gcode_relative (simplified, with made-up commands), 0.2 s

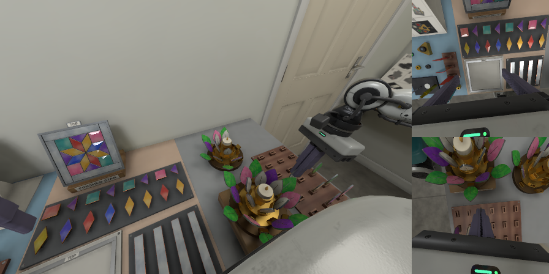R 247 -415 104, 1 18 -98, 96 -29 -4, 2. L 350 269 219, 0 0 -100, 0 -100 0, 128. Base. Camera 145 -38 480, 67 -33 -66, -44 -90 0

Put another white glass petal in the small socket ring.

T1 G91 G1 X42.1 Y8.7 Z10.7 A1.0 B2.7 C-14.5 S0.0
